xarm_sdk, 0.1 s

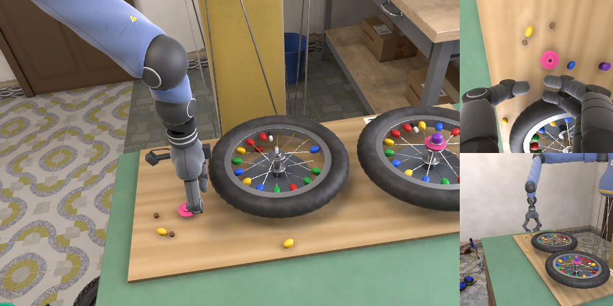R 720 -325 98, -1 0 -100, -99 15 1, 22, tips 0 -23 159, 15 21 160, -15 21 160. Camera 1359 -313 789, -74 9 -67, 22 97 -11
arm.set_servo_cartesian([720.2, -324.6, 98.2, 179.6, -0.3, -98.5])
arm.set_gripper_position(120)
arm.move_thumb(0.0, -22.8, 158.8)
arm.move_index(15.2, 21.3, 160.1)
arm.move_middle(-15.2, 21.3, 159.7)

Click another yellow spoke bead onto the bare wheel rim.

arm.set_servo_cartesian([723.5, -374.8, 74.0, 180.1, -0.2, -95.5])
arm.set_gripper_position(118)
arm.move_thumb(0.0, -21.9, 159.4)
arm.move_index(15.2, 21.4, 159.9)
arm.move_middle(-15.2, 21.4, 159.6)
